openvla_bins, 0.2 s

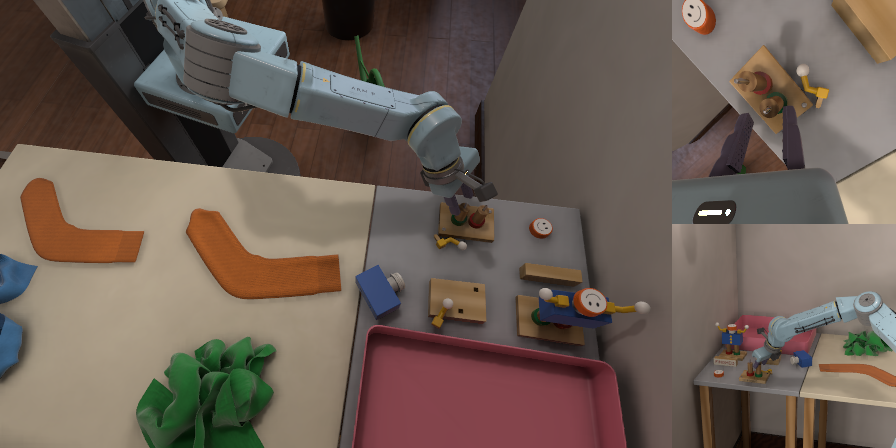R 232 -33 702, 44 65 62, -64 71 -30, 36. Camera 701, -5 -44 -90

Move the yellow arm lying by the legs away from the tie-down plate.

119 117 115 138 137 139 145
